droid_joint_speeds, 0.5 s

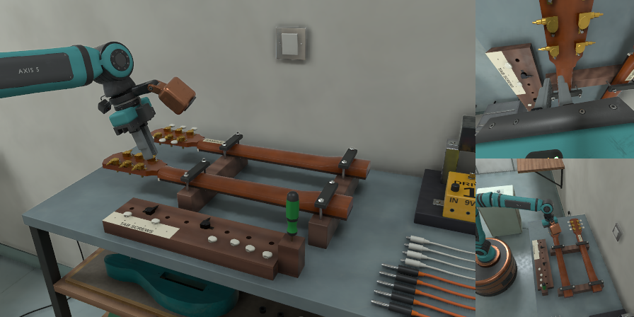R joints 17 7 89 -16 76 71, 715 -260 137, 5 -30 -95, 100 8 3, 13. Base. Camera -72 -845 555, 83 37 -42, 39 -92 -4

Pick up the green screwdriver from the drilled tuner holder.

[0.25, -0.02, -0.05, 0.23, -0.05, -0.87, 0.88, 0.000, 0.000, 0.000]
